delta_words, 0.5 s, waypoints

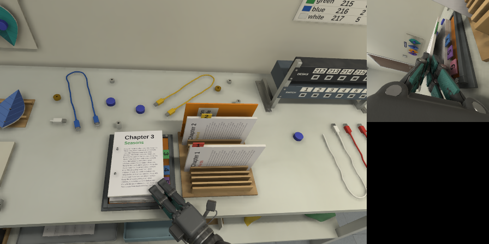R 9 661 261, -67 4 74, 5 100 -2, 7. Camera 1522, 9 80 60, 99 -11 0

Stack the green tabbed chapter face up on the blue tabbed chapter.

R right 2 down 4 near 2 tipaway 0 close 7
